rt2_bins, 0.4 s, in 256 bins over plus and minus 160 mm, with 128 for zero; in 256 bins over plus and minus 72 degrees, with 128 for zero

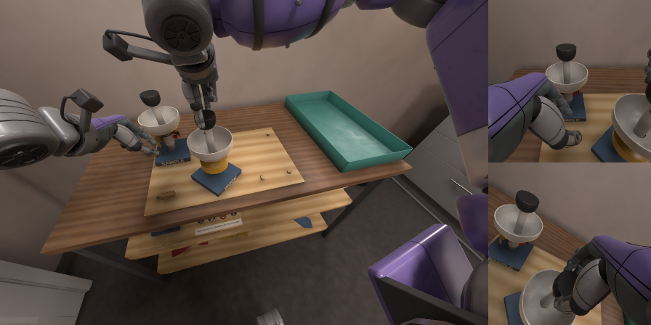R 530 -81 240, 0 0 -100, 95 -31 0, 41, tips 18 18 124, 24 73 125, 6 75 125, -10 43 56. L 541 52 182, 6 -53 -85, -100 -10 0, 16, tips 15 -25 124, 15 -69 126, 7 -44 74, -10 -40 66. Base. Head -24 47. Camera 178 -31 447, 62 -27 -73, -40 -92 0

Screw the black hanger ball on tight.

0 129 128 129 128 128 137 142 121 102 135 130 140 131 128 142 132 128 128 128 128 128 128 128 128 128 213 128 128 128 128 128 128 128 128 128 128 128 128 128 128 128 128 128
